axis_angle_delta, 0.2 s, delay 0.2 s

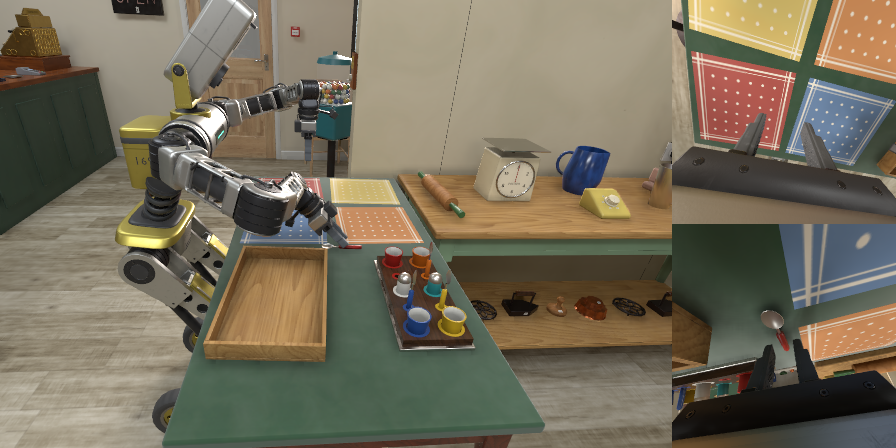R 453 -159 29, 67 -3 -74, 5 100 0, 26. L 360 171 172, 0 0 -100, 0 -100 0, 50. Base. Camera 335 -1041 543, 10 88 -46, 100 -8 4

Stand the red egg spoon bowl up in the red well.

right position: 0.0 0.0 -1.0; gripper: 2.5
base: 0.0 0.0 0.0
